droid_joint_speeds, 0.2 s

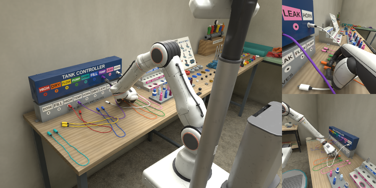R joints -3 32 108 -101 49 153, 745 -122 13, 53 -7 -85, 11 -98 15, 0, tips 25 52 154, 26 80 157, 9 64 91, -14 61 80, -31 59 73. Torso joints 474. Base. Camera -294 652 746, 66 -60 -46, -65 -76 6

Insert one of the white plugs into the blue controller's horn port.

[0.03, -0.13, 0.27, -0.18, -0.03, 0.23, 1.00, 0.000, 0.000, 0.000, 0.000, 0.000, 0.000, 0.000, 0.000, 0.000, 0.000, 0.000, 0.000, 0.000, 0.000, 0.000, 0.000, 0.000, 0.000, 0.00]
